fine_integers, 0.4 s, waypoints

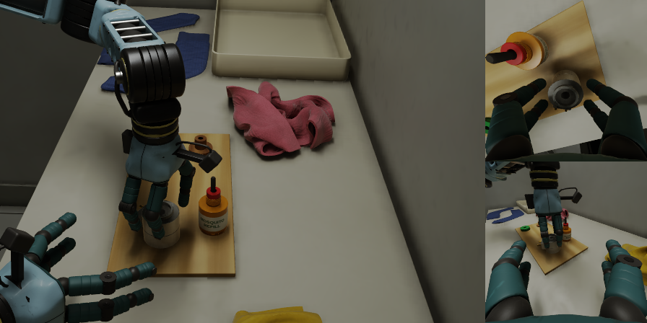R 417 -151 111, 58 79 -20, 81 -59 0, 112, tips 19 -66 131, 19 66 131, -19 66 131, -19 -66 131. L 465 -6 60, 0 1 -100, -37 -93 0, 57, tips 19 37 131, 19 -37 131, -19 -37 131, -19 36 131. Camera 561 -605 587, 3 81 -59, 100 0 4
41737,-15143,11116,-18492,-9400,-15049,11170,1857,-6589,13114,1857,6576,13119,-1857,6577,13118,-1857,-6575,13119,46485,-611,6042,-30798,5948,38,5732,1857,3698,13103,1857,-3654,13109,-1857,-3684,13116,-1857,3644,13134

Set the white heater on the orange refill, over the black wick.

41732,-15080,11127,-18460,-9550,-14991,11170,1857,-6583,13117,1857,6567,13123,-1857,6567,13123,-1857,-6567,13123,46508,-571,5733,-30808,5945,12,5805,1857,3751,13070,1857,-3691,13111,-1857,-3721,13118,-1857,3750,13109
